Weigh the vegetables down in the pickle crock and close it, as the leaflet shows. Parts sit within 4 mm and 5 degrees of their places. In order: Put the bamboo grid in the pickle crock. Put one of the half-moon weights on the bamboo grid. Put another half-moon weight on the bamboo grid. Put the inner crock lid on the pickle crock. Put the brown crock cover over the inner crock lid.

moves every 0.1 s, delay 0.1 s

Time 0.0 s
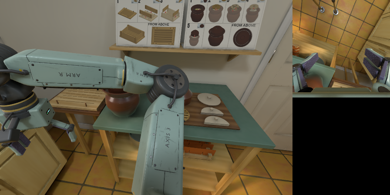C534 R428581306500600500403500475120e513543324

hold
B502498500
B509491500
B518482500
B526474500
B531468499
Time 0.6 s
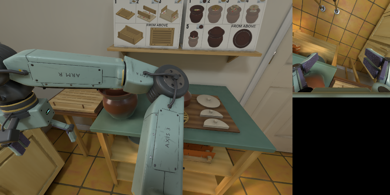C534 R428582306500600500403500476120e513543324

B535464499
B536464500
B534465500
B531469500
B525475499
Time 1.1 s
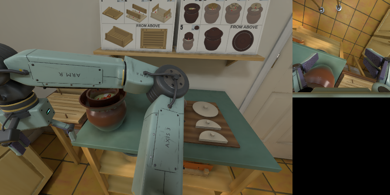C534 R428581306500600500403500476120e513543324

B517482499
B508491500
hold
hold
hold
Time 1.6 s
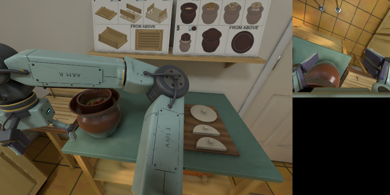C534 R428582306500600500403500476120e513543324

hold
hold
hold
R509502503500500500460
R520504507500502500460
R535506512500508500460
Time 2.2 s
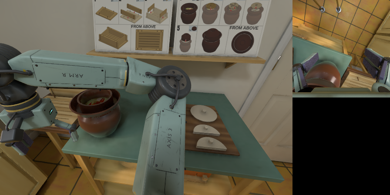C534 R432582307500600500403500477114e517544324

R546508516500516500460
R553510519500527500460
R556510521500536500460
R557510522500541499460e556501463
R557511523499542499461e551500459
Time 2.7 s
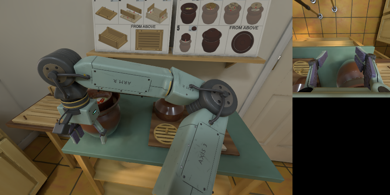C534 R460587318499600500404499529070e547549311

R555511524499541499500
R554511525500540499500
R555511528500542499500
R553511529500541500500
R551512529500540499500
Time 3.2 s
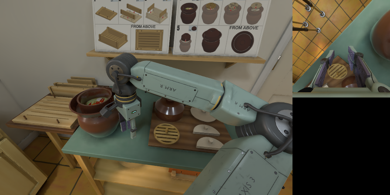C534 R489594332499600499452500588040e567551291

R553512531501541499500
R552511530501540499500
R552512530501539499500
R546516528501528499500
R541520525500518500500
